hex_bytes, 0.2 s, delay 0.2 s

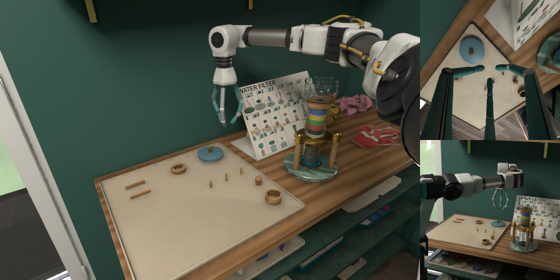R 38 396 882, 0 100 -1, 71 -1 -70, 32, tips 0 -22 199, 19 11 199, -19 11 199. Base. Camera 575, -3 47 88, 100 6 0

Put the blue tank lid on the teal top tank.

7BC6AE93F800800800D13800800800800800800800800800800800800
